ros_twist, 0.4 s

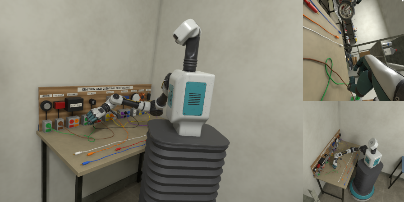R 510 -295 86, 66 16 -74, 12 94 31, 9, tips 18 30 107, 18 64 108, 7 44 74, -10 40 66, -22 39 60. Base. Camera 312 901 555, -15 -96 -22, -98 12 12

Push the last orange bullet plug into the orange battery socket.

twist: {linear: {x: 0.000, y: 0.001, z: 0.001}, angular: {x: 0.00, y: 0.00, z: 0.00}}
gripper: {position: 0.010}
thumb: {thumb_x: 0.000, thumb_y: 0.000, thumb_z: 0.000}
index: {index_x: 0.000, index_y: 0.000, index_z: 0.000}
middle: {middle_x: 0.000, middle_y: 0.000, middle_z: 0.000}
ring: {ring_x: 0.000, ring_y: 0.000, ring_z: 0.000}
little: {little_x: 0.000, little_y: 0.000, little_z: 0.000}
cmd_vel: {linear: {x: 0.071, y: 0.087}, angular: {z: 0.300}}
